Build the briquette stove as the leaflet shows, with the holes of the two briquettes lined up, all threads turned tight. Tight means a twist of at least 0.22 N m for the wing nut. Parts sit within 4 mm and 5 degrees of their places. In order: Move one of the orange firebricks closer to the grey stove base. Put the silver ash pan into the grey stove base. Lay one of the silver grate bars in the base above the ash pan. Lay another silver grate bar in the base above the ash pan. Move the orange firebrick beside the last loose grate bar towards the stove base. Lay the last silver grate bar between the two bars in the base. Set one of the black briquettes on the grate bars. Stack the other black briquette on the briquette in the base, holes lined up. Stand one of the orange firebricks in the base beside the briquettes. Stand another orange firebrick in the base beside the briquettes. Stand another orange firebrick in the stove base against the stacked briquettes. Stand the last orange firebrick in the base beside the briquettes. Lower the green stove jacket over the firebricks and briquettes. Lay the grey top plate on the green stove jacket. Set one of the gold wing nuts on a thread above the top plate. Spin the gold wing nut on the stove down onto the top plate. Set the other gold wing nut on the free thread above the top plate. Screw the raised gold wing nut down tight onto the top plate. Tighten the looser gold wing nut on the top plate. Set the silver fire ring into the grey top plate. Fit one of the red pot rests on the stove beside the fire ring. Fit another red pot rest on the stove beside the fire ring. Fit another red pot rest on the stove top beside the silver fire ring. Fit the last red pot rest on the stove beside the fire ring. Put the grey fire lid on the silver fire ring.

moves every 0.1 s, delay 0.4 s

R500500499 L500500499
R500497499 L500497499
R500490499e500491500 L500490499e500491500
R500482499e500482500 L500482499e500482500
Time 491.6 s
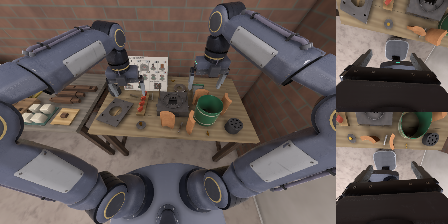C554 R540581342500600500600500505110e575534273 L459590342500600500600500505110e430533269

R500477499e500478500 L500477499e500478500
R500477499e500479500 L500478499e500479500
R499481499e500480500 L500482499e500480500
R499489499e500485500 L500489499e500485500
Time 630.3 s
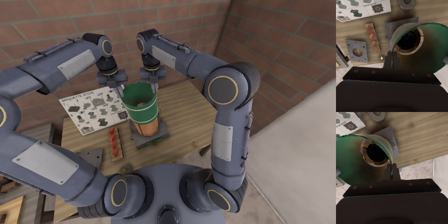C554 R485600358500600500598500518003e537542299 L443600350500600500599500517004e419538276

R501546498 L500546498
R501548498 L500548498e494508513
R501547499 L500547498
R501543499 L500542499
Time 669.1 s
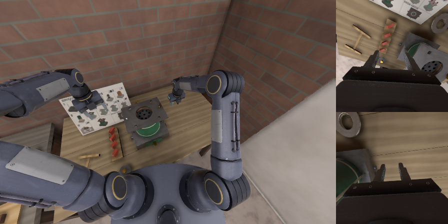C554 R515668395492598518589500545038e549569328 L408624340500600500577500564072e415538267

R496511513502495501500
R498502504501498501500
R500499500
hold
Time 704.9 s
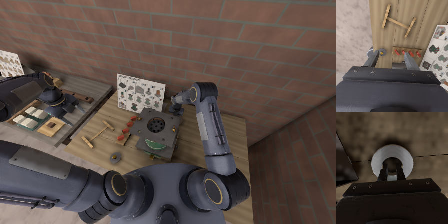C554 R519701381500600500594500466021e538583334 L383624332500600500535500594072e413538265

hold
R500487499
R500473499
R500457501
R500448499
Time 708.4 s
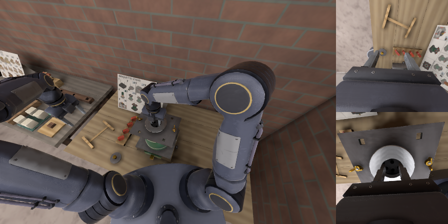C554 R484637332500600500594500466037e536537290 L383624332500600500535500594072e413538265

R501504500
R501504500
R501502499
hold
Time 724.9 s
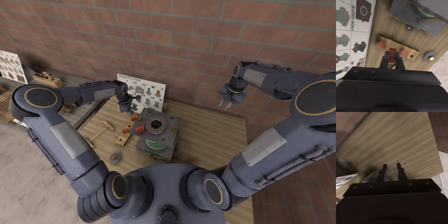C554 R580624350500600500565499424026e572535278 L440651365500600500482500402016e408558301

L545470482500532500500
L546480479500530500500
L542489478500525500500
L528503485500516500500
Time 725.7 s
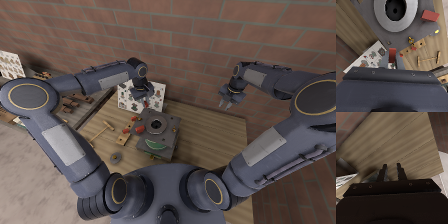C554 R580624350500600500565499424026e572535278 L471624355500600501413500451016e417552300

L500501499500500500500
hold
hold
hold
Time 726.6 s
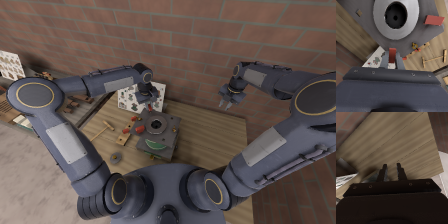C554 R580624350500600500565500424026e572535278 L475629353500600500410500456016e418554302

L500508498
L500510499
L499511499
L500507499
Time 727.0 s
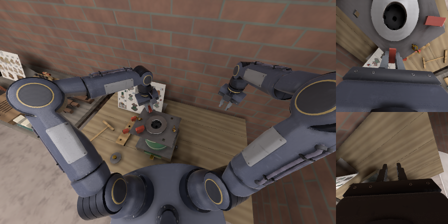C554 R580624350500600500565500424026e572535278 L475632352500600500410500457016e417554302

L500503498
hold
hold
hold
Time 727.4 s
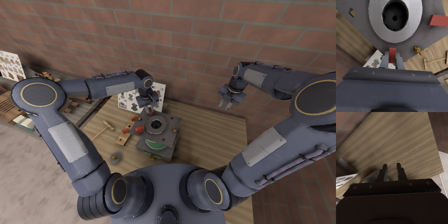C554 R580624350500600500565500424026e572535278 L474636352500600500410500457016e417555303

L500502498500500500511
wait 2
L500501499
L500492499
L500480499
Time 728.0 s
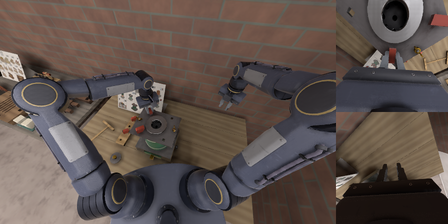C554 R580624350500600500565500424026e572535278 L474636352500600501410500457016e417555303

L499468500500493500500e500492491
L496459502500483500500
L488469506500472500511
L477493511500463500500
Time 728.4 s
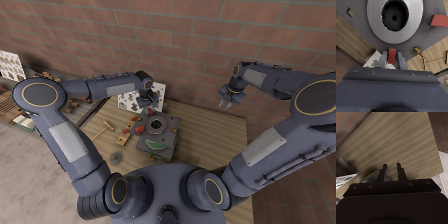C554 R580624350500600500565500424026e572535278 L474635352500600500410500457027e417554302

L469519516499462500500
L467536518500466500500
L467545517500470500500
L468547516500473500500
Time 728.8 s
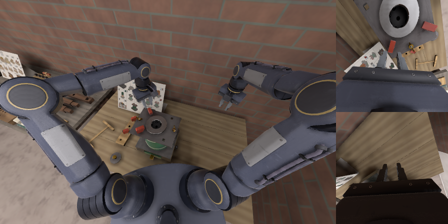C554 R580624350500600500565500424026e572535278 L471621354500600501427500431027e417550298

L469547516500474500500
L470547516501474500500e491521516
L469548516501474501500
L469546516500474500500
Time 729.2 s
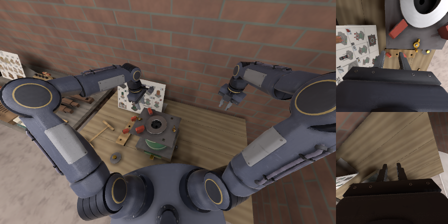C554 R580624350500600500565500424026e572535278 L457638362500600499470500405038e414555302

L471545515500475500500
L471546515501476500500
L478541512501481500500
L487533506501489500500
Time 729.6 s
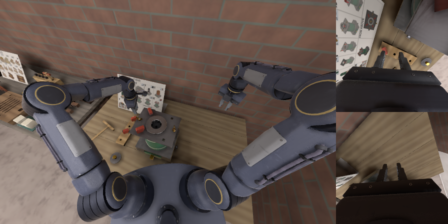C554 R580624350500600500565500424026e572535278 L445656369500600500505500400038e412563307

L495522502
L499508500500499501500
L500501499
hold
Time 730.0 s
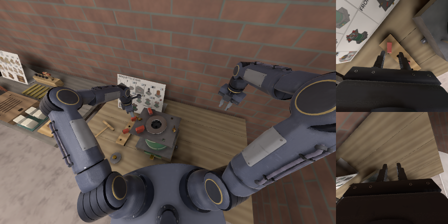C554 R580624350500600500565500424026e572535278 L433676375500600499538499408038e410574315

hold
hold
hold
L501510500
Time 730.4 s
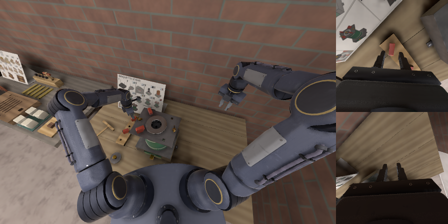C554 R580624350500600500565500424026e572535278 L432682376500600500542500409038e410577317

L501521500501501499500
L500525500
L500523500500501500500
L501514500500501500500
hold
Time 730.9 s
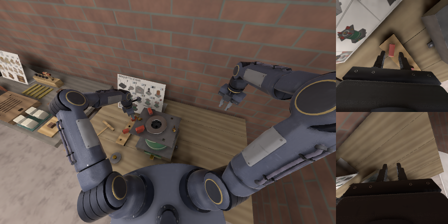C554 R580624350500600500565500424026e572535278 L432686376500600500542500409038e410580318

hold
L500499499500500500462
hold
hold
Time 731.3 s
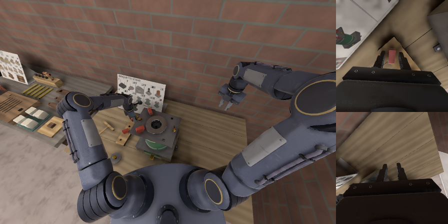C554 R580624350500600500565500424026e572535278 L432693377500600500541500409038e411584320

hold
hold
hold
hold
hold
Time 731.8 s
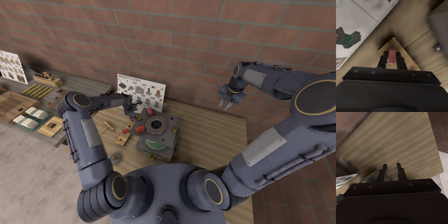C554 R580624350500600500565500424026e572535278 L432693377500600500541500409017e411584320

L500486499
L500472498501499500500
L501461492501494500500e497473484
L502453485500488500500e497467479
L502445480499483500500
L504442478499480500500
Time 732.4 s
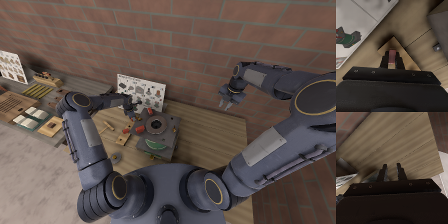C554 R580624349500600500565499424026e572535278 L432689377500600500541500409016e411580318

L504442477500480500500
L504441475500479500500
L507442473499478499500
L512444472499477499500
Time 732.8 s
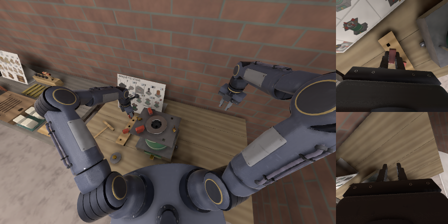C554 R580624350500600500565499424026e572535278 L433668370500600501558500419016e410564307

L520448469500477500500
L527455467500477500500
L535460465499476500500
L541468464499477500500
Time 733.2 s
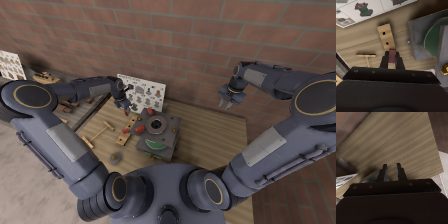C554 R580624350500600500565499424026e572535278 L435643360501600500581500442016e414547290

L545477464500478500500
L549482463500478499500
L550488464499479499500
L551493463499479499500
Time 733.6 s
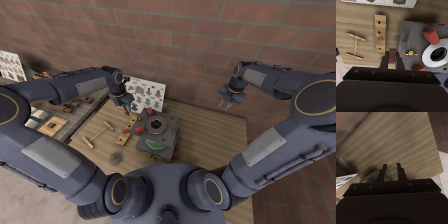C554 R580624350500600500565499424026e572535278 L446626347500600501595500469016e418540279

L550499463500479500500
L549504464500479500500
L547511466500479499500
L540516470500482499500
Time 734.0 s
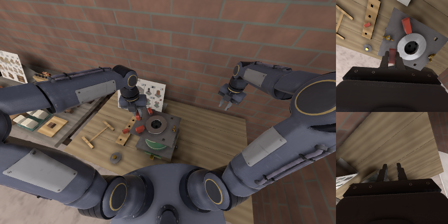C554 R580624350501600500565499424026e572535278 L469618329500600500600500506016e424535270

L525519481499489499500
L510520492499495499500
L502515498e502502511
L500507499e500502507
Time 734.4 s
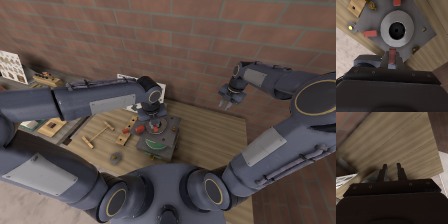C554 R580624350500600500565500424026e572535278 L490621314500600501593500536016e431534273

L500502499
hold
L500500500
hold
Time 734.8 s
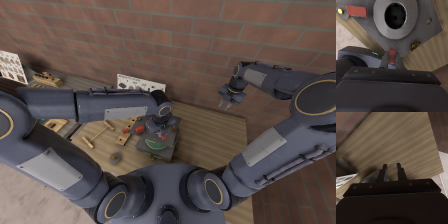C554 R580624350500600500565500424026e572535278 L494628310500600500590500543016e433535277

hold
hold
L499501500
L498504501
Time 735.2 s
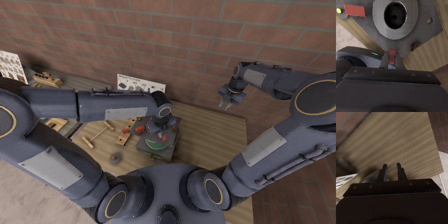C554 R580624350500600500565500424026e572535278 L494629311500600500590500543016e433535278

L498506501
L499506501
L500507500
L500508500
L500510499
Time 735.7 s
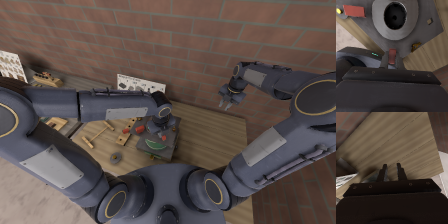C554 R580624350500600500565500424026e572535278 L494630311500600500590500543016e433535279

L500511499
L500507499
hold
L499501500
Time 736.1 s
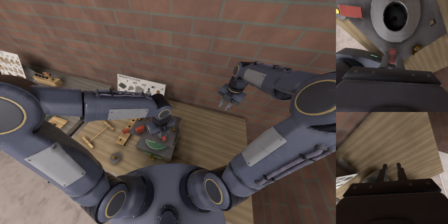C554 R580624350500600500565500424026e572535278 L494634311500600500590500543016e434535281

hold
hold
L500501500500500500511
hold
hold
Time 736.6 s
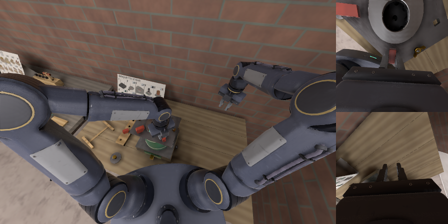C554 R580624350500600500565500424026e572535278 L494636311500600500590500543016e435536282

L499501499
L499493499
L500480499
L496468501501498500511
L487461505501495500500
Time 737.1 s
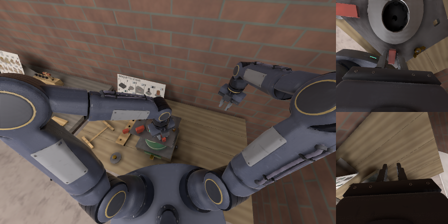C554 R580624350500600500565500424026e572535278 L494637312500600500590500543027e435536282

L473466511500489500500
L458481518499482500500
L449493523500477500500
L445498525500476500500
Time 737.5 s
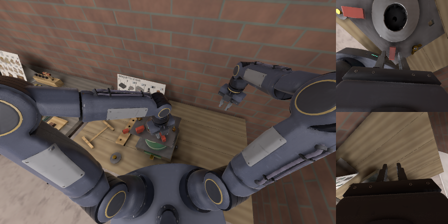C554 R580624350500600500565500424026e572535278 L493629312500600501590499544039e432535277

L446503524500476501500
L448509523500475501500
L452520523500474500500
L459534520500475500500
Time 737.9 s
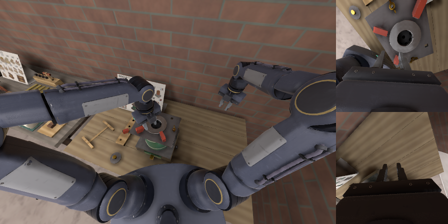C554 R580624350500600500565500424026e572535278 L474619321501600501573499568038e424534265

L465544518500475501500
L470547516501476501500
L470550515501476501500
L471550515500476500500
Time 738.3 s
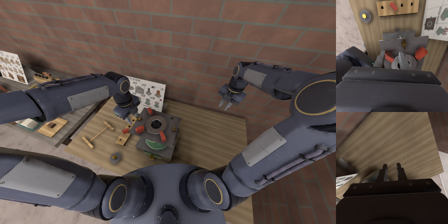C554 R580624350500600500565500424026e572535278 L452626332501600500542500591038e422535268

L472549516500476500500
L471549516501477500500e493522537
L471549515501477500500e492526536
L473548514501478500500e493528535
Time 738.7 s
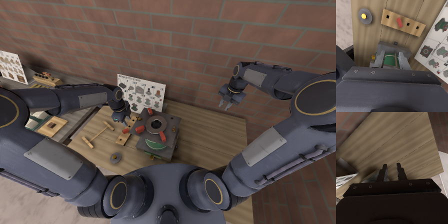C554 R580624350500600500565500424026e572535278 L438647339500600500506500600038e421540283

L480543511501483501500e495526531
L488535506500490501500e497522524
L496522502500496500500e499514515
L499509500
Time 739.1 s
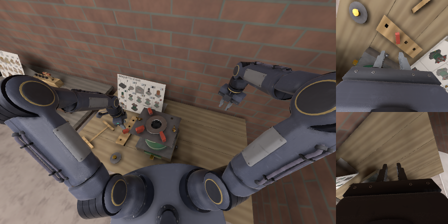C554 R580624350500600500565500424026e572535278 L427666345500600500475500597038e419548295

L500502500
hold
hold
hold
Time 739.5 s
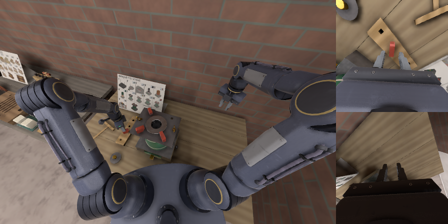C554 R580624350500600500565500424026e572535278 L421682349500600500458500591038e417558306

hold
L501510498
L501520498
L500525498500501500500
L500523498
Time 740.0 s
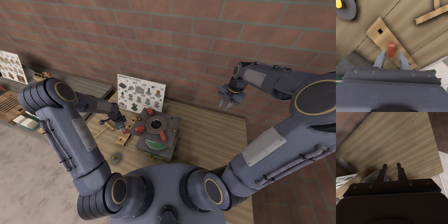C554 R580624350500600500565500424026e572535278 L421682349500600500458500591038e417558306

L500514498
L500504499
hold
L500500499501500500462
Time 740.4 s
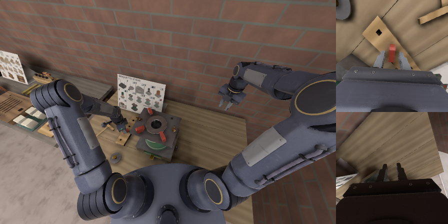C554 R580624350500600500565500424026e572535278 L421690349500600500459500591038e418562310

hold
L500499499
hold
hold
hold
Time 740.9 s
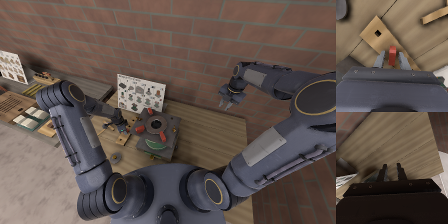C554 R580624350500600500565500424026e572535278 L421693348500600501459499591038e418565312

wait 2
L500486499
L501472500500503500500
L506459501500513500500
L512450503500524501500
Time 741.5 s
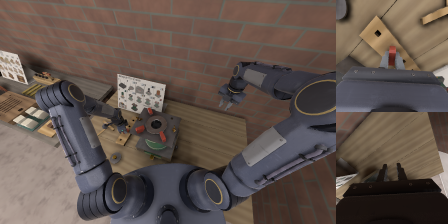C554 R580624350500600500565500424026e572535278 L421693348500600501459499591016e418565312

L515443503500533501500e497474468
L517439503499538500500
L517438504499540500500
L518438505500541500500
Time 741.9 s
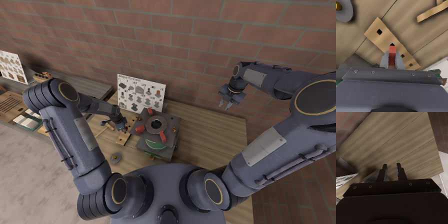C554 R580624350500600500565499424026e572535278 L423679349500600501472499596016e418554303

L518438505500540500500
L519440504499540500500
L523443503499542500500
L528447502500544500500
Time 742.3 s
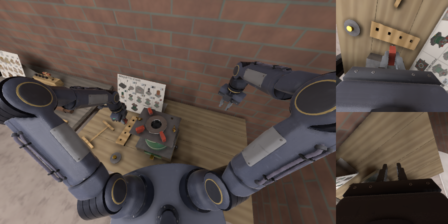C554 R580624350500600500565499424026e572535278 L430653351499600501529500596016e417545289

L536456499500545500500
L542468496500545500500
L549481494500545500500e506502510
L557491491500546500500e508505516
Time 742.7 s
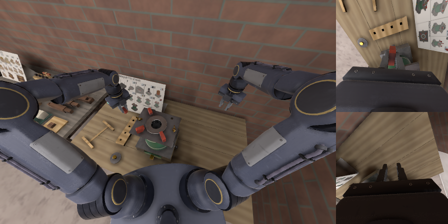C554 R580624350500600500565499424026e572535278 L440627353500600500580500559016e418541282

L560502489500544500500
L562509488500542500500
L560511488500539500500
L560512487500539500500
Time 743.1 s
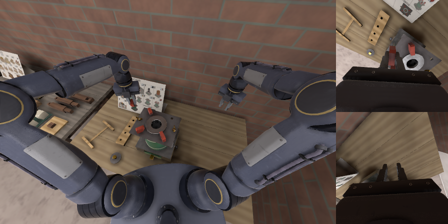C554 R580624350501600500565500424026e572535278 L459615351500600500600500495016e421541285

L558512488500538500500
L553513489500534499500
L533516492500521499500
L514519496500509499500
